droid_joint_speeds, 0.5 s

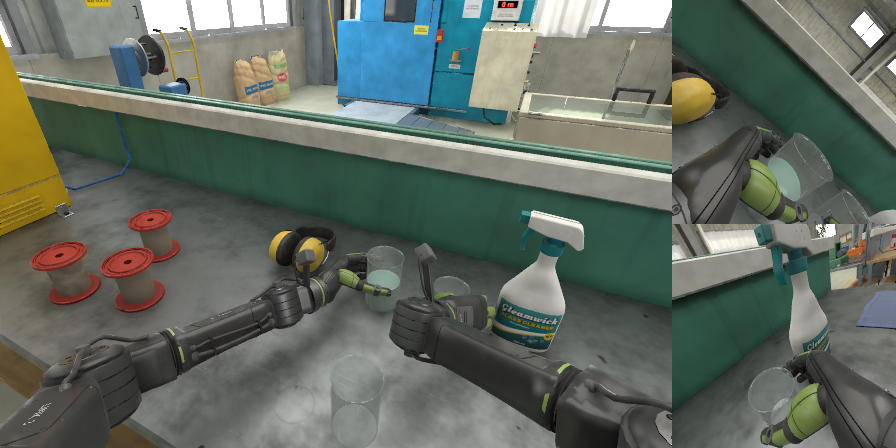R joints 77 -11 -103 51 -157 77 -13, 675 78 62, 72 32 -61, 41 -91 0, 82, tips 15 -1 125, 21 96 126, 4 97 125, -12 94 122, -28 95 107. L joints 43 44 -55 72 0 3 142, 676 227 70, 48 -85 -20, -87 -49 0, 81, tips 15 2 125, 21 -95 126, 4 -94 125, -12 -96 122, -28 -96 106. Torso joints 419. Camera 105 43 561, 76 38 -52, 45 -89 0

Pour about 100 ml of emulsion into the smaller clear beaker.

[-0.01, -0.03, 0.00, -0.08, 0.00, -0.04, -0.02, 0.33, 0.000, 0.009, -0.001, 0.000, -0.014, -0.001, 0.000, -0.015, 0.000, 0.000, -0.011, 0.000, 0.001, -0.011, 0.003, -0.01, -0.03, 0.01, -0.03, -0.01, 0.01, -0.02, 0.25, 0.000, -0.009, 0.001, 0.000, 0.009, 0.001, 0.000, 0.010, 0.000, 0.000, 0.016, 0.000, 0.000, 0.010, 0.001, 0.000]
